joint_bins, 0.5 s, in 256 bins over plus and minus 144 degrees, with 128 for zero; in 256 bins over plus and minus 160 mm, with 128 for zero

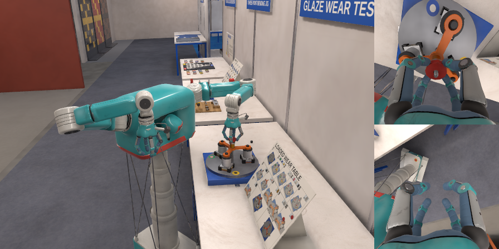R joints 98 90 -69 121 -62 98 -12, 343 -330 333, 0 0 -100, -40 -92 0, 38, tips 0 -26 123, 26 0 123, 0 26 123, -25 0 123. L joints 78 64 -65 126 -84 92 102, 360 218 190, -1 2 -100, 91 41 0, 35, tips 0 24 122, 25 0 123, 0 -25 122, -24 0 122. Torso joints 493. Base. Camera 1217 -1003 897, -64 66 -38, 73 69 -4

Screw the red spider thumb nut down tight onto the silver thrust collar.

128 128 128 128 128 128 128 76 128 128 128 128 128 128 128 128 128 128 128 128 126 127 130 128 127 129 71 41 128 125 126 124 128 125 128 132 125 132 128 124 128 128 128 128
